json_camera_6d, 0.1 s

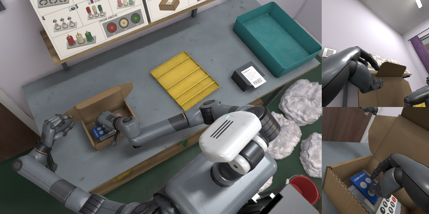R -278 92 1213, -34 37 87, -73 -68 0, 5, tips 16 31 123, 25 61 125, 6 44 75, -13 40 67. L -374 54 1051, 68 -52 51, 6 74 67, 13, tips 17 -25 123, 25 -66 123, 6 -43 74, -13 -40 66. Base. Camera 1189, 3 -44 -90
{"right": {"position": [-0.278, 0.092, 1.213], "rotation": [-0.589, 0.636, -0.498, -0.735, -0.679, 0.003], "gripper": 0.005, "thumb": [0.016, 0.031, 0.123], "index": [0.025, 0.061, 0.125], "middle": [0.006, 0.044, 0.075], "ring": [-0.013, 0.040, 0.067]}, "left": {"position": [-0.374, 0.054, 1.051], "rotation": [0.729, 0.427, -0.535, 0.063, 0.737, 0.673], "gripper": 0.013, "thumb": [0.017, -0.025, 0.123], "index": [0.025, -0.066, 0.123], "middle": [0.006, -0.043, 0.074], "ring": [-0.013, -0.040, 0.066]}, "base": [0.000, 0.000, 0.000]}

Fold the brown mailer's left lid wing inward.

{"right": {"position": [-0.276, 0.095, 1.222], "rotation": [-0.593, 0.636, -0.494, -0.735, -0.678, 0.009], "gripper": 0.020, "thumb": [0.014, 0.017, 0.125], "index": [0.025, 0.061, 0.125], "middle": [0.006, 0.045, 0.075], "ring": [-0.013, 0.039, 0.067]}, "left": {"position": [-0.408, 0.064, 1.040], "rotation": [0.678, 0.226, -0.699, 0.103, 0.913, 0.396], "gripper": 0.012, "thumb": [0.017, -0.025, 0.123], "index": [0.025, -0.066, 0.124], "middle": [0.006, -0.044, 0.075], "ring": [-0.013, -0.040, 0.066]}, "base": [0.000, 0.000, -0.001]}
